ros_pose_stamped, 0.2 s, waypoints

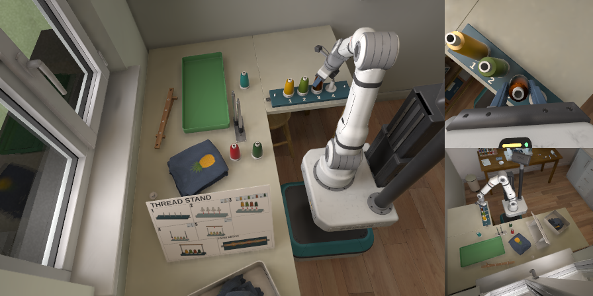R 36 -430 881, 21 -21 -95, -72 -70 0, 42. Base. Camera 439 497 1907, 6 -52 -85, -99 7 -11
pose: {position: {x: 0.0364, y: -0.4301, z: 0.8807}, orientation: {x: 0.911, y: -0.385, z: 0.139, w: 0.057}}
gripper: {position: 0.0425}
base: {forward: 0.0000, left: 0.0000, turn_left: 0.000}

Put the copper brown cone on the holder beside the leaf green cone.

pose: {position: {x: 0.0363, y: -0.4296, z: 0.8776}, orientation: {x: 0.911, y: -0.385, z: 0.139, w: 0.058}}
gripper: {position: 0.0398}
base: {forward: 0.0001, left: 0.0000, turn_left: 0.000}
